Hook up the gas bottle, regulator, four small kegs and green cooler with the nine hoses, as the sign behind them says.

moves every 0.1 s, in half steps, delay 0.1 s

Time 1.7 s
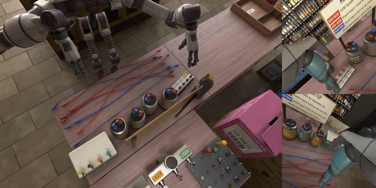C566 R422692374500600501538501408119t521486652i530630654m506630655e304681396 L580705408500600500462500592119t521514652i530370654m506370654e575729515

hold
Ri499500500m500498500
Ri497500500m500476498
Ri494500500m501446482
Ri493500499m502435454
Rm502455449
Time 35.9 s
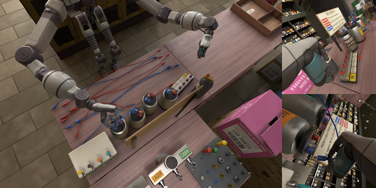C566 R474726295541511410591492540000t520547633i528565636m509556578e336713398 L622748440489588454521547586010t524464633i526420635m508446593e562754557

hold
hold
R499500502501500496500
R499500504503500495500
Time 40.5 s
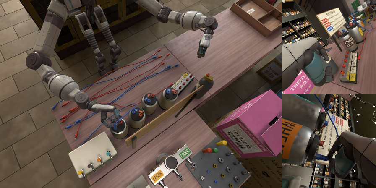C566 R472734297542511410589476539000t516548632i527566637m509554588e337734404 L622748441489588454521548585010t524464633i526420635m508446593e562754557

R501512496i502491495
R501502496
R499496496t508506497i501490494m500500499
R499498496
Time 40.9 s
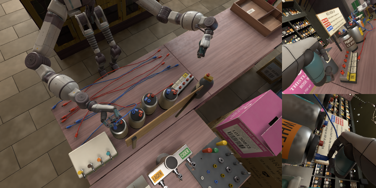C566 R472733297542512410589476539000t518548632i528565637m509554587e336733403 L622748440489588454521547585010t524464633i526420635m508446593e562754557

Rt507508497i502490494m500500498
hold
Rt507509496i502490493
Rt507510496i502489493m500500499
Rt507509496i502490493
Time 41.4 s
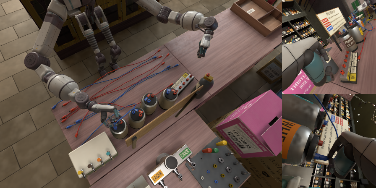C566 R472733297542512410589476539000t518547632i528565636m509554585e336732403 L622748440489588454521547586010t524464633i526420635m508446593e562754557

R498500499t506503498i500498496m500500502
R498500501t504494501i499510498m500500507
R497498505t506489501i498515499
R493500513t503488503i498514501m500500505
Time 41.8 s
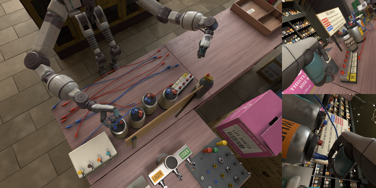C566 R472732297542512410589476539000t521545632i527570634m509554589e336732403 L622748440489588454521547586010t524464633i526420635m508446593e562754557

R488502522t504491501i499507501
R485494535t501498500i500501500
R476484552
R469476564
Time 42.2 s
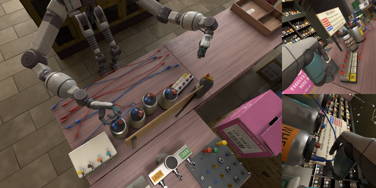C566 R469732303542512410589476539011t524536633i526580635m509554592e331731405 L622748440489588454521547586010t524464633i526420635m508446593e562754557

R465470569
R468472566
R473476555
R482484539
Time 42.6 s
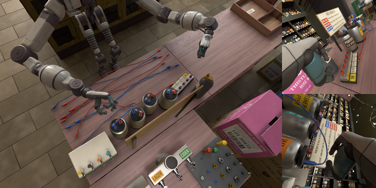C566 R463726317542512410589476539010t524536633i526580635m509554592e318724408 L622748440489588454521548585010t524464633i526420635m508446593e562754557

R491494518
hold
hold
hold
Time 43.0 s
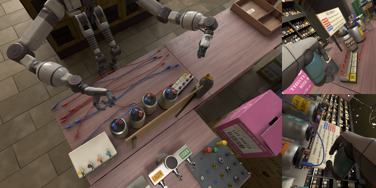C566 R461724320542512410589476539010t524536633i526580635m509554592e314721410 L622748440489588454521547586010t524464633i526420635m508446593e562754557

hold
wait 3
R508500508502500499500
R520498520507504498500
R537498539513508497500
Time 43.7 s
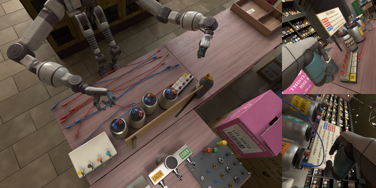C566 R462724321542513410589475538010t524536633i526580635m509554592e314721410 L622748440489588454521547586010t524464633i526420635m508446593e562754557

R552496555519510497500
R566496571526514496500
R574496579530516495500
R580500583530516495500
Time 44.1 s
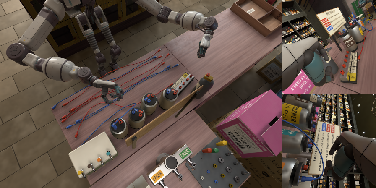C566 R476724335534527410591466524010t524536633i526580635m509554592e322714404 L622748440489588454521547586010t524464633i526420635m508446593e562754557

R580502583530516495500e577500466
R580506581530518495500e587508467
R578510580530518495500e599512470
R578518580531518494500e604522475
